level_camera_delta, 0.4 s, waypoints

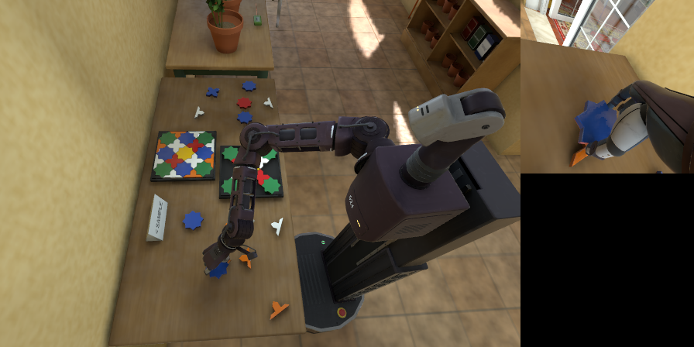R -84 925 217, 0 100 -1, -82 -1 -58, 39, tips 13 5 105, 12 74 105, 6 38 53, -8 34 49, -18 33 44. Base. Camera 979, 5 85 53, 100 -6 0

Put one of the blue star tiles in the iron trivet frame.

R538501601501506499484t501523498i502478498m500500500r500500500l500502499 B500501500
